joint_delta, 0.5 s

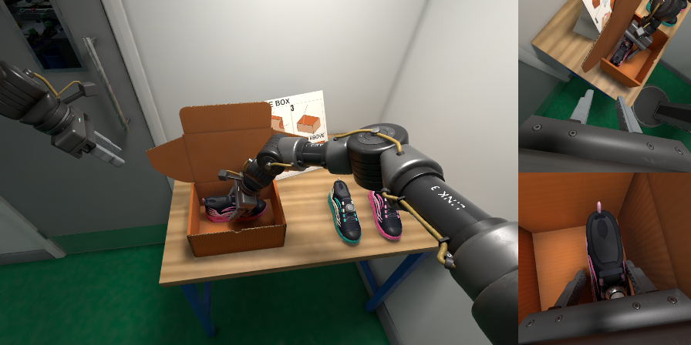R joints 79 9 -109 63 -39 6 -124, 641 -12 53, 17 45 -88, 98 -3 17, 70. L joints 112 39 -113 86 -54 27 -105, 628 243 319, 16 -44 -88, -94 -34 0, 40. Torso joints 796. Base. Camera 131 -14 695, 71 -12 -70, -17 -99 0

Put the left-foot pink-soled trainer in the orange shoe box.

R571595551666431474602499 B500500500
